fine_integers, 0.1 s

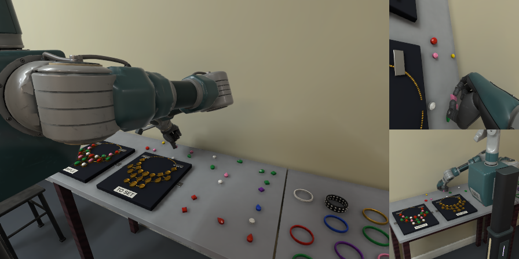R 595 36 44, 15 -41 -90, 80 58 -14, 4, tips 18 32 107, 18 59 108, 6 44 66, -10 41 59, -21 40 53. Base. Camera -107 -435 491, 82 43 -39, 45 -89 -3
59465,3610,4419,12288,24992,-4459,385,1793,3235,10665,1819,5863,10815,623,4377,6580,-964,4083,5884,-2142,4017,5345,0,0,0

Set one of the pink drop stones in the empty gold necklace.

55883,3236,4680,16049,23230,-5279,15,1793,3635,10365,1919,5258,10517,623,4477,6380,-971,4117,5788,-2142,4117,5145,-2,-21,1
